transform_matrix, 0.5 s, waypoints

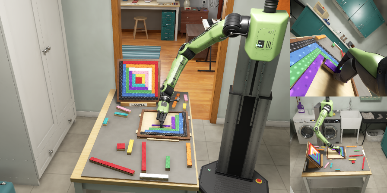R 342 -480 42, 42 -11 -90, 90 22 39, 8, tips 16 31 124, 16 62 126, 7 45 63, -10 43 55. Base. Camera 1642 -140 946, -84 -28 -47, -32 95 0
matrix: -0.156 0.896 0.416 0.342 0.970 0.218 -0.106 -0.480 -0.186 0.387 -0.903 0.042; gripper: 0.008; thumb: 0.016 0.031 0.124; index: 0.016 0.062 0.126; middle: 0.007 0.045 0.063; ring: -0.010 0.043 0.055
base: 0.000 0.000 0.000

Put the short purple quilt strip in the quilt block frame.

matrix: -0.158 0.898 0.411 0.344 0.969 0.221 -0.111 -0.471 -0.191 0.380 -0.905 0.042; gripper: 0.000; thumb: 0.018 0.048 0.119; index: 0.018 0.045 0.120; ring: -0.010 0.043 0.056
